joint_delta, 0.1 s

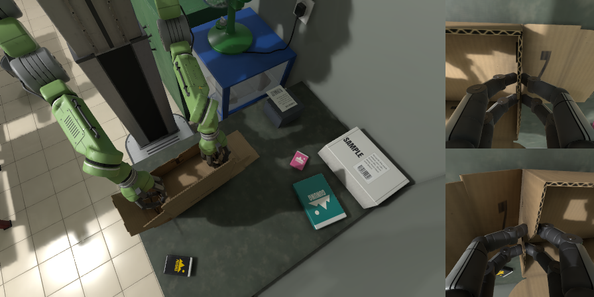R joints -8 -31 60 57 31 -79 -70, 488 -106 49, 32 18 -93, -17 98 13, 0, tips 18 6 138, 18 18 144, -18 10 147, -18 -1 142. L joints -11 -20 34 79 24 -94 -46, 468 143 39, 26 2 -96, -8 100 0, 0, tips 18 6 147, 18 -10 147, -18 -7 147, -18 8 147. Torso joints 826. Base. Camera 726 -10 799, -35 23 -91, 51 86 2

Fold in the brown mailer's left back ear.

R498497503502496497505500t500505497i500493498m500486494r500512494 L500500500500500500500499t500486493i500519490m500522489r500478489 B500500500
